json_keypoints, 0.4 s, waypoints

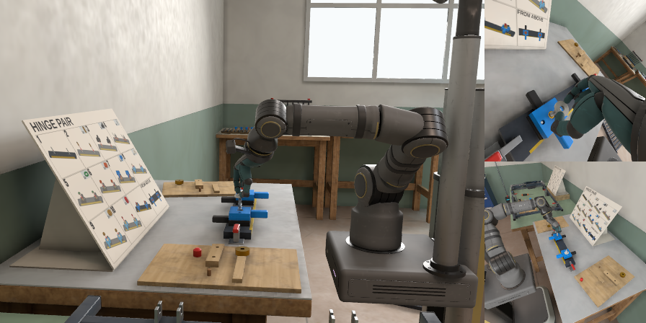R 407 150 78, 9 3 -99, 35 -94 0, 11, tips 14 22 91, 15 54 92, 5 37 55. Base. Camera 336 1143 327, 7 -98 -17, -100 -7 2
{"arm": {"points": [395.1, 146.2, 197.2, 401.1, 164.8, 77.8, 411.9, 135.8, 77.9], "thumb": [14.4, 21.9, 91.2], "index": [14.8, 53.9, 91.5], "middle": [5.5, 36.8, 54.7]}, "base": [0.0, 0.0, 0.000]}

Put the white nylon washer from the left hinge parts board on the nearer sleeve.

{"arm": {"points": [395.3, 145.8, 185.2, 403.1, 159.7, 65.9, 409.9, 140.9, 65.8], "thumb": [14.1, 25.0, 89.2], "index": [15.7, 48.6, 89.4], "middle": [5.5, 36.8, 54.6]}}
